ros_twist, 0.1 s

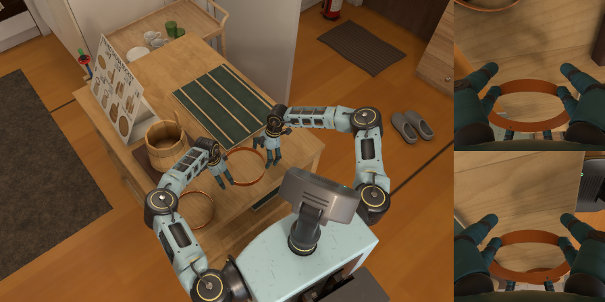R 526 -208 71, 1 20 -98, -100 2 -1, 80, tips 19 -48 131, 19 48 131, -19 50 131, -19 -49 131. L 532 -17 70, 0 -20 -98, 100 -3 1, 79, tips 18 47 131, 19 -48 131, -19 -50 131, -19 49 131. Base. Camera -168 277 1328, 52 -24 -82, -48 -88 -5

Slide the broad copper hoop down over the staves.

right_twist: {linear: {x: 0.004, y: 0.016, z: 0.218}, angular: {x: 0.00, y: 0.00, z: 0.00}}
right_gripper: {position: 0.080}
right_thumb: {thumb_x: 0.000, thumb_y: 0.000, thumb_z: 0.000}
right_index: {index_x: 0.000, index_y: 0.000, index_z: 0.000}
right_middle: {middle_x: 0.000, middle_y: 0.000, middle_z: 0.000}
right_ring: {ring_x: 0.000, ring_y: 0.000, ring_z: 0.000}
left_twist: {linear: {x: 0.006, y: 0.026, z: 0.217}, angular: {x: 0.00, y: 0.00, z: 0.00}}
left_gripper: {position: 0.079}
left_thumb: {thumb_x: 0.000, thumb_y: 0.000, thumb_z: 0.000}
left_index: {index_x: 0.000, index_y: 0.000, index_z: 0.000}
left_middle: {middle_x: 0.000, middle_y: 0.000, middle_z: 0.000}
left_ring: {ring_x: 0.000, ring_y: 0.000, ring_z: 0.000}
cmd_vel: {linear: {x: 0.000, y: 0.000}, angular: {z: 0.00}}
